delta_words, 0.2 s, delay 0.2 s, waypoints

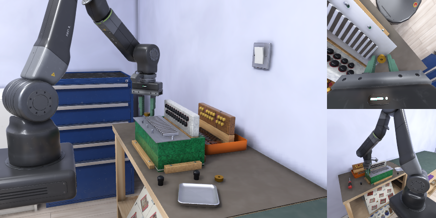R -60 272 1086, 0 100 0, -93 0 37, 32. Base. Camera 387, 0 23 97, 100 -1 0

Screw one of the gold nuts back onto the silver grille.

R right 0 ccw 18 B500499500
